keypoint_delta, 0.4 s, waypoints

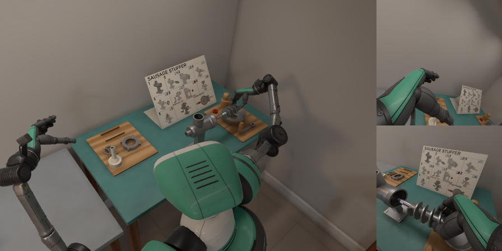R 287 910 1165, -35 85 -40, -74 2 68, 15, tips 17 30 123, 20 64 125, 1 58 127, -13 54 121, -28 88 110. L -384 639 671, 59 34 73, 72 18 -67, 96, tips 15 12 123, 21 -106 124, 4 -106 125, -13 -107 122, -28 -104 102. Base. Camera 1070, 3 67 74, 100 -4 0

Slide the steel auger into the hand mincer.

R444502462488499510510498489t494531486i499480493m504478487r500501500l501500500 L500500499499500500499500500 B500500500
